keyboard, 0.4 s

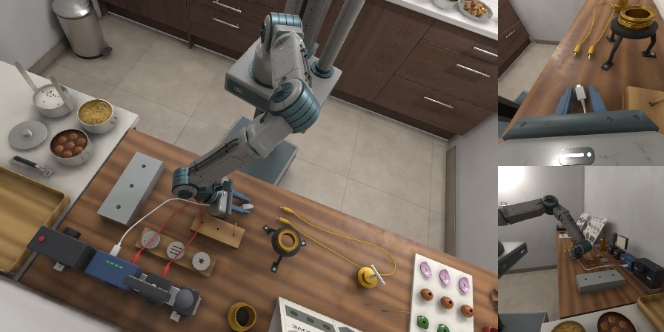R 110 865 319, 81 58 -5, -6 0 -100, 30. Base. Camera 881, 12 88 47, 99 -14 0

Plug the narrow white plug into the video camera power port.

> x15
